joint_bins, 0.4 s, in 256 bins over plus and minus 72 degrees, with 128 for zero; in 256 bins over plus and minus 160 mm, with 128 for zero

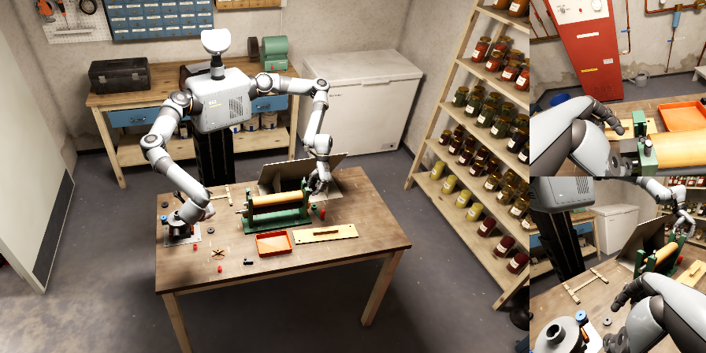R joints 68 57 -63 60 121 -111 -67, 531 -326 241, -50 -23 -83, -22 97 -14, 19, tips 17 22 123, 26 71 125, 6 44 75, -13 40 66. L joints 44 78 -61 114 66 -37 63, 589 207 183, -10 -43 -90, -99 1 11, 20, tips 17 -21 124, 26 -71 125, 6 -44 74, -13 -41 66. Torso joints 750. Base. Camera 1487 -558 1288, -65 37 -66, 49 87 1

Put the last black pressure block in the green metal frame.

128 127 128 127 128 128 127 51 128 128 128 128 128 128 128 128 128 128 128 128 134 135 130 129 142 125 121 52 128 128 128 128 128 128 128 128 128 128 128 128 130 128 128 128
